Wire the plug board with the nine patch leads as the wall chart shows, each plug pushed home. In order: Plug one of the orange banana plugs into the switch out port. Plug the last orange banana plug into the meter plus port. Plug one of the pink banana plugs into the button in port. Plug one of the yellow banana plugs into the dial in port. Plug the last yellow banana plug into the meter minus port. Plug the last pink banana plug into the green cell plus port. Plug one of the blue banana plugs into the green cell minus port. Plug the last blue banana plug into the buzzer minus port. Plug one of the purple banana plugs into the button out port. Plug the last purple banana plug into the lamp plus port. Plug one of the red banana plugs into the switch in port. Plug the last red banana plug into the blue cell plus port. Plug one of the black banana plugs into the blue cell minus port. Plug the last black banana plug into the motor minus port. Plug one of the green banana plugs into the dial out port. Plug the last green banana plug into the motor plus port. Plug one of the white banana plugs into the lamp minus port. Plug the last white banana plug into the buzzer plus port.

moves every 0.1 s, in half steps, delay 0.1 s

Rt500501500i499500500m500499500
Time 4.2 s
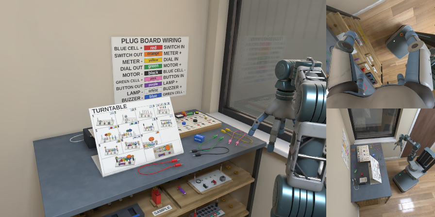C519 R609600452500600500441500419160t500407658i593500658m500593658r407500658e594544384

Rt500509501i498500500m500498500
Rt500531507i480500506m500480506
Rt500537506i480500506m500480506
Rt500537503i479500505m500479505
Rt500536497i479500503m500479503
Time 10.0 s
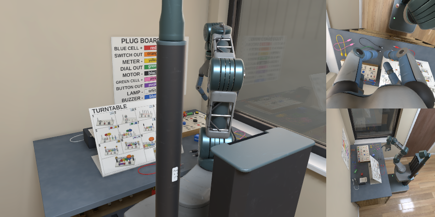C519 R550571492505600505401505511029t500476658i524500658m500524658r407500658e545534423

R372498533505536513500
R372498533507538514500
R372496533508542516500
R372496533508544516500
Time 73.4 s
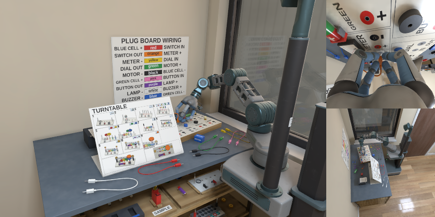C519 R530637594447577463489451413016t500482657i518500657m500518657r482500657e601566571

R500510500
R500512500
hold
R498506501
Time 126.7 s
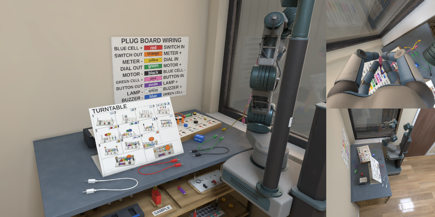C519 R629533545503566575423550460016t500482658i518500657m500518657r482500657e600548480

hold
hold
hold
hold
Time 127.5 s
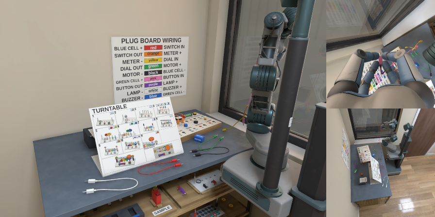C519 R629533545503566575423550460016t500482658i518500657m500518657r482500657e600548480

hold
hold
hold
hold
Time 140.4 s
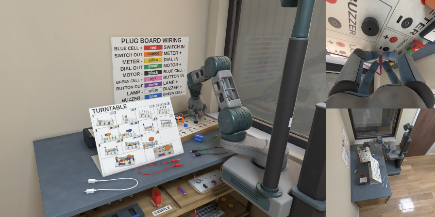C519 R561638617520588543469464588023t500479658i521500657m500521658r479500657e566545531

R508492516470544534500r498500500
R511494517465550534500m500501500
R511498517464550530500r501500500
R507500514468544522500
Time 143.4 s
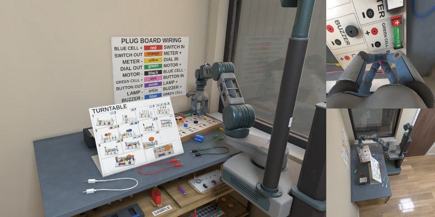C519 R563637622500600500530500595005t500490656i512500657m500514656r488500657e578555553

Rt500525482i462500469m500462470r538500469
Ri462500468m500462469r539500468
Rt500526481i461500467m500461468r540500467
hold
R500500500t500527480i459500465m500460466r541500464
R499504498i459500464m500459465r542500464
R499506496t500528479i458500463m500458464r543500462
R499510496r542500463
R499514496
R499516498
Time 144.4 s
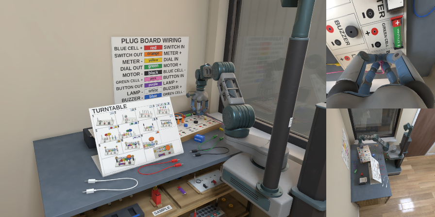C519 R563638621500600501530499595005t500490656i512500657m500514656r488500657e578555553

R499518498
R499520498
R499520498
hold
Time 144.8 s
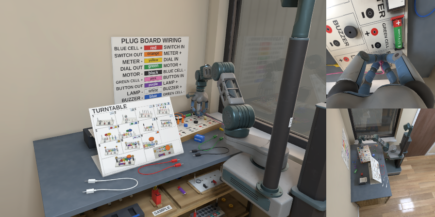C519 R563639621500600501530499595005t500490656i512500657m500514656r488500656e578555553

hold
R499512498t500515491i476500484m500476485r524500484
R499510498t500501500i500500501m500501500r500500501
R499508498t500498500i502500500m500502500r498500500
R499506498t500496500i504500500m500504500r496500500
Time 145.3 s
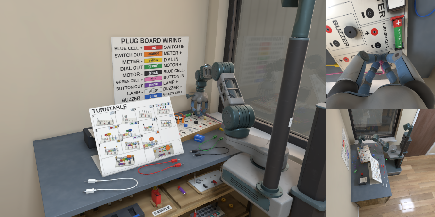C519 R563639621500600501530499595006t500489656i513500657m500515656r487500657e578555553

Rt500488500i510500499m500510500r490500499
R500500500t500486500i512500499m500512500r488500499
Rt500490500i509500500m500507500r492500500
R498496501t500497501i504500501m500501501
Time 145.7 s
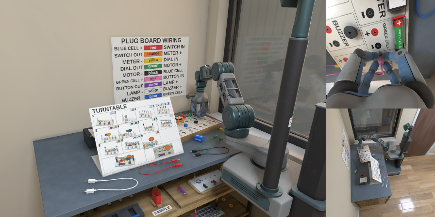C519 R563640621500600500530500595026t500479657i521500657m500524657r479500657e578555553

R497496499t500500501r500500501
R499494498
R502488499
R502478499
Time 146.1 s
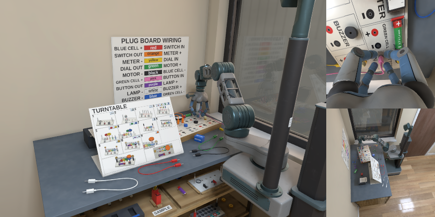C519 R563639621500600500530500595031t500475657i525500658m500525658r475500657e578555553

R500462500
R500444500
R500422500
R501406502
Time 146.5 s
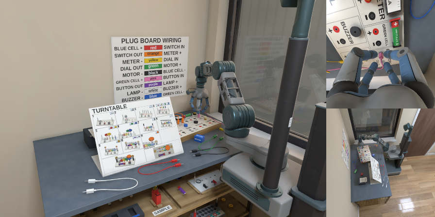C519 R563631621500600500530500595030t500475658i525500658m500525658r476500657e578553551

R500400500
R502406499
R500426500e495512508
R500454500e489520510
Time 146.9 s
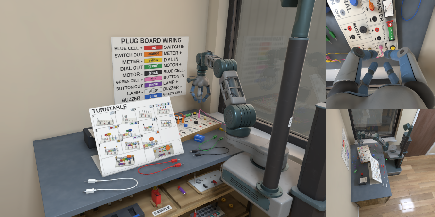C519 R563611621500600501530499595030t500475658i525500658m500525658r476500657e580550551

R497480499
hold
hold
hold
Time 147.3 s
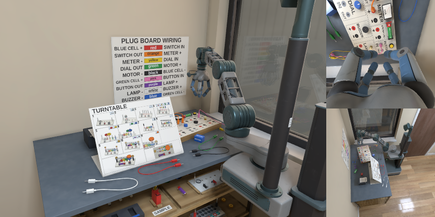C519 R563604621500600500530500595030t500475658i525500658m500525658r476500657e579553552

hold
hold
R518502485491492499500
R537502466480482497500
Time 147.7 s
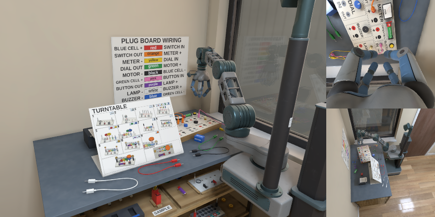C519 R563604621500600500530500595030t500475658i525500658m500525658r476500657e579553552

R559504447470472498500
R573506431461464499500
R584508421456460501500
R591508416455458504500
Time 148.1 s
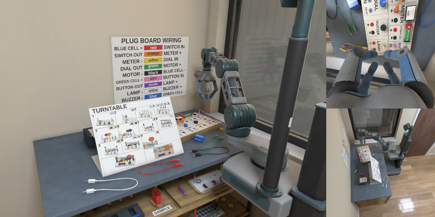C519 R574605610503598481512519597030t500475658i525500658m500525658r476500657e584551552

R592508414456458507500
R592508412458460513500e540486486
R592508412462462518500e541486483
R592512412464464519500e545486484
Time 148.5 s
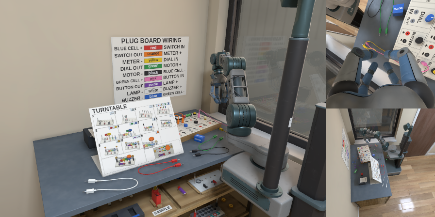C519 R593607592508588454482547586030t500475658i525500658m500525658r476500657e592547550

R589530417459464523500e550500503
R581554424454464525500e553520528
R567582438453462528500e553546553
R552600449456462531500e550568567
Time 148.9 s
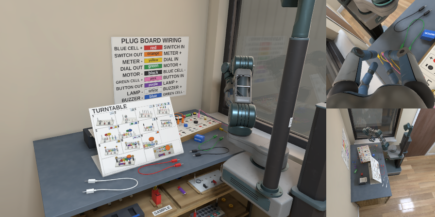C519 R611613574509573433453563562030t500475658i525500658m500525658r476500657e602547550

R539606460470464530500
R530598470485470529500
R519576481495480521500
R509552490498490511500
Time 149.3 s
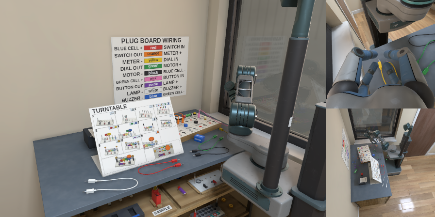C519 R621633564515559421427561532030t500475658i525500658m500525658r476500657e612562562

R503526497
R500508500
R500500500
hold
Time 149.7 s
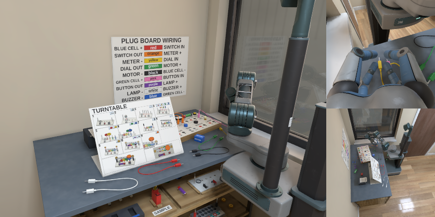C519 R622640563515559420423557528030t500475658i525500658m500525658r476500657e613569565

R500502500
R503516503
R504532505500502500500e501534504
R503536503e501538504
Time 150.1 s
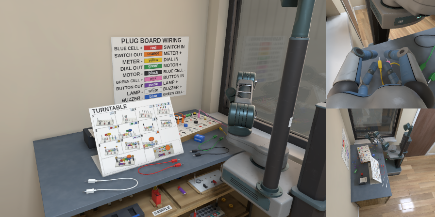C519 R622642563515559421423557528030t500475658i525500658m500525658r476500657e614570565

R500530500500502500500e501528504
R500518500e501518502
hold
hold
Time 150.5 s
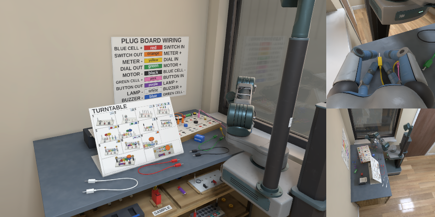C519 R623648564514559420423557529028t500475658i525500658m500523657r477500657e614576566

Rm500503501r498500501
Rt500507500i493500500m500492500r508500500
Rm500486496r513500496
Rm500488496
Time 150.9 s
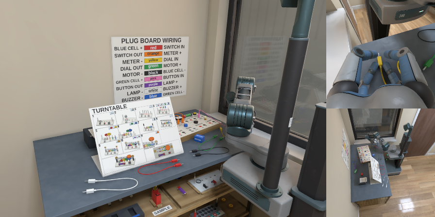C519 R622648564514559420423557529026t500477658i524500658m500522657r478500657e614576566

Rr509500496
Rm499492497
Rm499492497
Rm499492497
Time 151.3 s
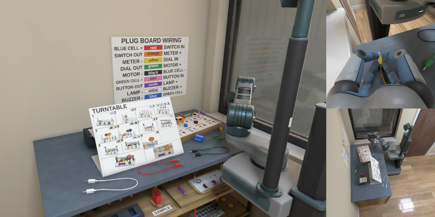C519 R622648564514559420423557529017t500482657i518500658m500518657r481500657e614576566

Rm499492496
Rm499492496
hold
hold
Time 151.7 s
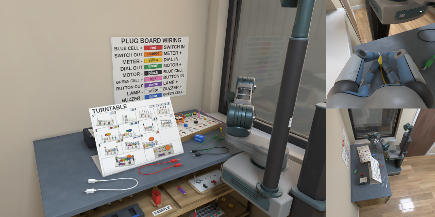C519 R622648564514559420423557529017t500482657i518500658m500518657r481500657e614576566

Rm500484492r516500493
Rm500482491r517500492
Rr516500492
Rm500483491
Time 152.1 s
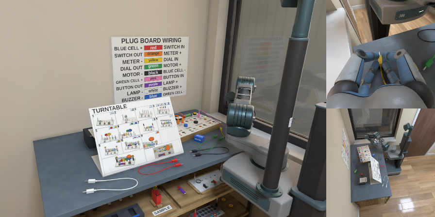C519 R622648564514559420423557529016t500482657i518500658m500518657r482500657e614576566

hold
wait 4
R500474500
R496446495
R484428478499502504500
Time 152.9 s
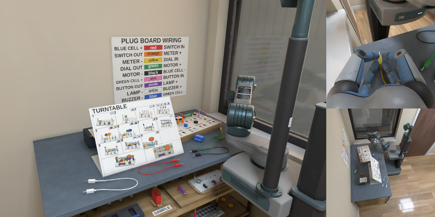C519 R622644564514559420423557529016t500482657i518500658m500518657r482500657e614575565

R469424460498506507500
R460422448497508510500
R459422445497508510500
R462418448503508508500
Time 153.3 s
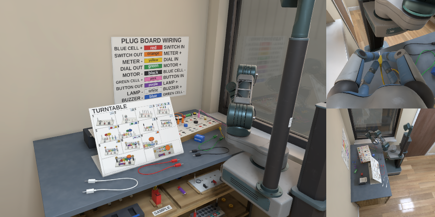C519 R616628555508559420421553531016t500482657i518500658m500518657r482500657e610558557

R467412455510508505500
R475408460518508502500
R481408464526508501500
R485410469533508499500
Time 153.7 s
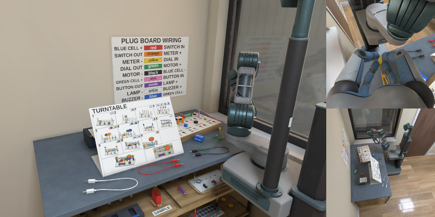C519 R609610546502567426422548541016t500482657i518500658m500518657r482500657e603540537

R485412471537508495500
R484414474540508494500
R484416474544506493500
R485416471548504491500
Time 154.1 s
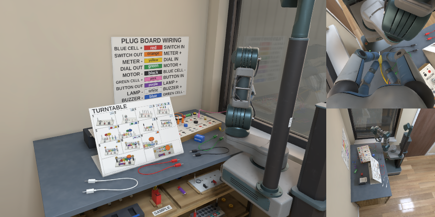C519 R606592541501586449426535557016t500482657i518500658m500518657r482500657e591533510

R486418473550504491500
R489432476544504493500
R491450482534502494500
R495472491518500496500
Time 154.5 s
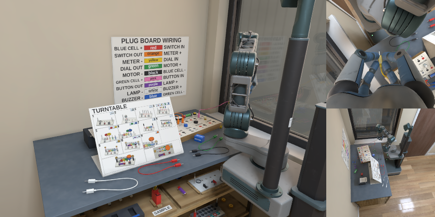C519 R603577536505598480429517569016t500482657i518500658m500518657r482500657e580535487

R499490498506500498500
hold
hold
R500500500
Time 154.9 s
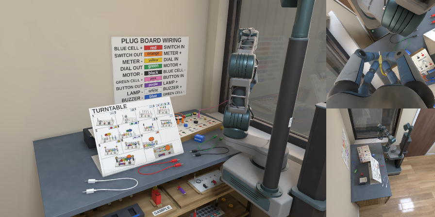C519 R603575536506599486430514570016t500482657i518500658m500518657r482500657e578537482

hold
hold
hold
hold
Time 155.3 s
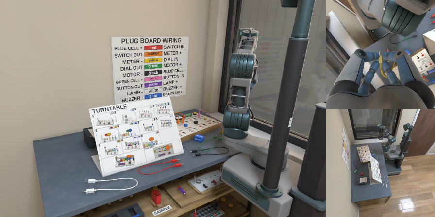C519 R603575536506599485430515569016t500482657i518500658m500518657r482500657e578537482

hold
hold
hold
hold
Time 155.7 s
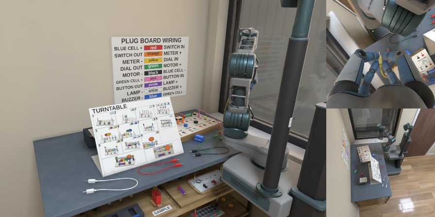C519 R603575536506599485430515569016t500482657i518500658m500518657r482500657e578537482

R494482513510502498500
R488464526520502497500
R486446526528502496500
R491438522533502497500
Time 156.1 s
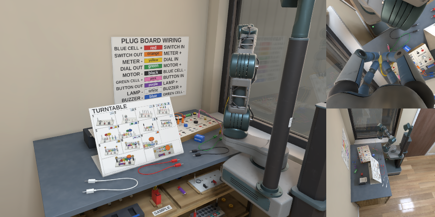C519 R602570540508600495431509571016t500482657i518500658m500518657r482500657e579536482

R498432524536504500500e496500489
R505432532535504502500
R509434537532506506500
R514440538529508509500
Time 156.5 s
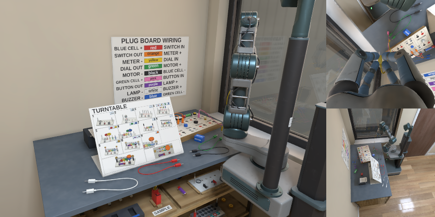C519 R601555546507598519433491573016t500482657i518500658m500518657r482500657e579537480

R513456536522514509500
R512472534515518512500
R513484531509518512500
R518492532505518509500
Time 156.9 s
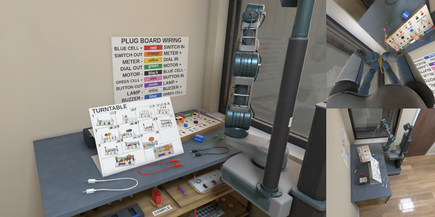C519 R604547554503595533442475578016t500482657i518500658m500518657r482500657e582536485

R518498527503514508500
R516498522502512506500
R511500513
R504500505503502501500
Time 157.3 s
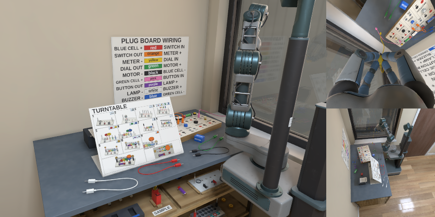C519 R607546559501594534451471582016t500482657i518500658m500518657r482500657e585535490

hold
hold
hold
hold
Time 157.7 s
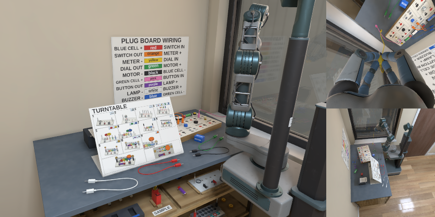C519 R607546560501594535452470582016t500482657i518500658m500518657r482500657e585535491

hold
hold
hold
hold
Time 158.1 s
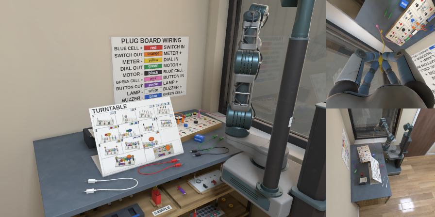C519 R607546560501594535452470582016t500482657i518500658m500518657r482500657e585535490

hold
hold
hold
hold
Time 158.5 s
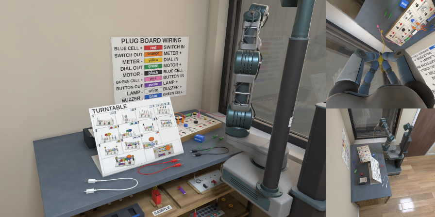C519 R607546559501594535452470582016t500482657i518500658m500518657r482500657e585535490

hold
hold
hold
hold
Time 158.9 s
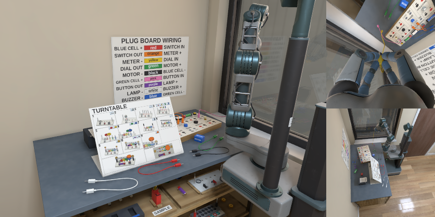C519 R607546559501594535452470582016t500482657i518500658m500518657r482500657e585535490

hold
hold
Re491496503
hold
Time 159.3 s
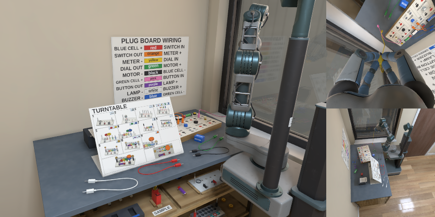C519 R607546560501594535452470582016t500482657i518500658m500518657r482500657e585535490

Re485494505
hold
R492506490e483496487
R479516476
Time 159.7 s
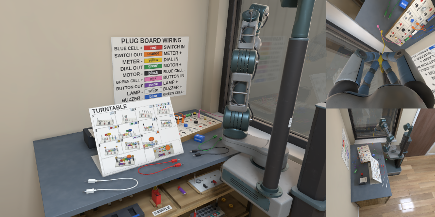C519 R607546559501594535452470582016t500482657i518500658m500518657r482500657e582534491

R470524464503500501500
R476526462
R487528464503500501500
R493528462503498501500
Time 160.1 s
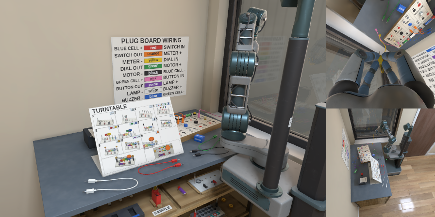C519 R602551552500593536452468582016t500482657i518500658m500518657r482500657e578535481

R493524458503498501500
R498518458503500503500
R503512456
R509506454501498502500
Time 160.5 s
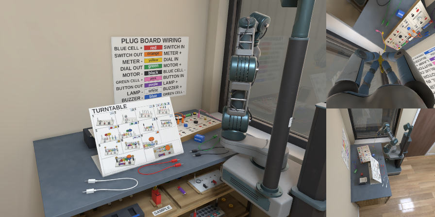C519 R601556544498592540452465580016t500482657i518500658m500518657r482500657e575538472

R513502455501498502500
R519502459501500502500e460512529
R519508465501500502500e458506543
R516518473503500501500e462506541
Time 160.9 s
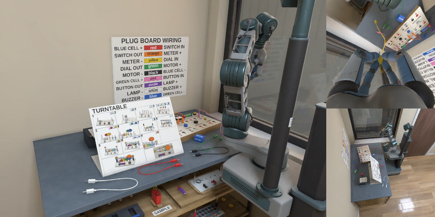C519 R604556535497591541452463579016t500482657i518500658m500518657r482500657e569542473

R508530482502500499500e475510513
R497542491501500497500e503518461
R484552497501502497500
R480560503503504497500
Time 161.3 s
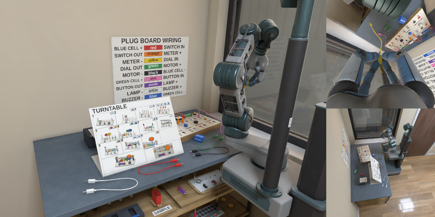C519 R604564532497590543452461578016t500482657i518500658m500518657r482500657e564545475

R476562509502504495500e633530384
R468558518504502494500e647526417
R456554531505502496500e649516465
R443552537505504496500e626506501
